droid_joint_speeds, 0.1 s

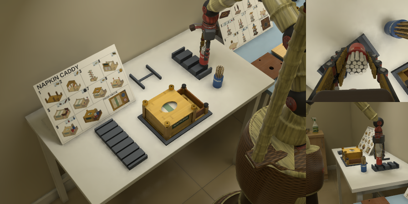R joints -4 28 32 79 0 40 113, 664 40 119, 2 0 -100, -95 32 -2, 46. Torso joints 294. Base. Camera -622 863 1447, 61 -25 -75, -38 -92 0

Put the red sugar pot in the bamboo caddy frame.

[-0.31, -0.45, 0.19, 0.50, -0.01, -0.25, -0.29, 0.72, 0.000, 0.000, 0.000, 0.00]
